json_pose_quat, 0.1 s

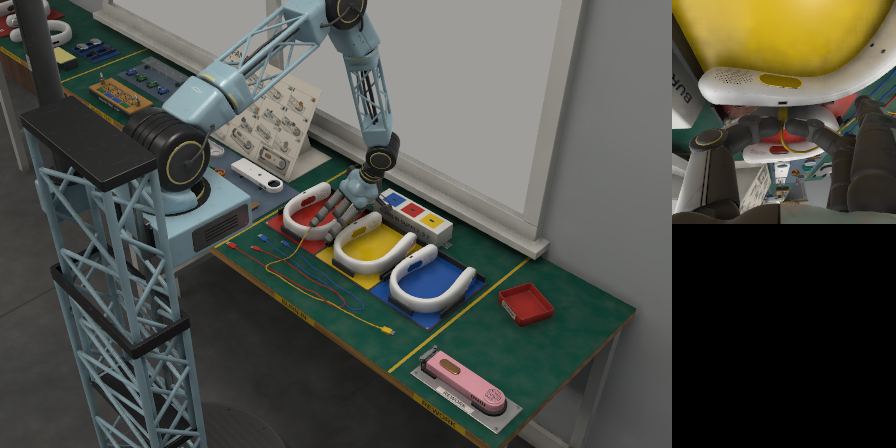R 648 83 58, -10 36 -93, -100 -3 9, 4, tips 0 -16 158, 30 100 175, 0 11 161, -30 103 173. Base. Camera -637 -1230 1489, 54 57 -62, 73 -68 0
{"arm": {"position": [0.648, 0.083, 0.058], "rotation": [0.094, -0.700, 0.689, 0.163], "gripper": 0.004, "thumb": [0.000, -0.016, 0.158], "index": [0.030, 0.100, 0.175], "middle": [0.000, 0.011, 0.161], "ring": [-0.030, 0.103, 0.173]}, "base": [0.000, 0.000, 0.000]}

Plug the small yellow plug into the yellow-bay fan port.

{"arm": {"position": [0.648, 0.081, 0.057], "rotation": [0.064, -0.706, 0.692, 0.132], "gripper": 0.000, "thumb": [0.000, -0.008, 0.153], "middle": [0.000, -0.001, 0.153], "ring": [-0.030, 0.109, 0.169]}}
